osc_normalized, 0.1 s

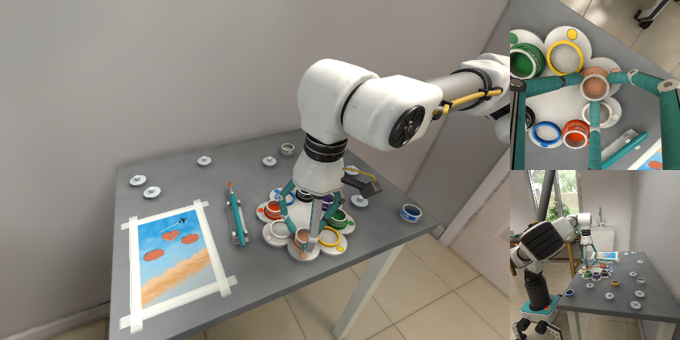R 487 -42 31, 0 0 -100, -1 100 0, 38, tips 0 -26 199, 21 13 199, -22 12 200. Base. Camera 244 174 441, 72 -31 -62, -39 -92 1

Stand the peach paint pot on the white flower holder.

[0.032, -0.028, 0.063, 0.000, 0.000, 0.000, 0.52, 0.000, -0.019, 0.001, 0.013, 0.010, 0.000, -0.015, 0.007, 0.000, 0.000, 0.000, 0.000]
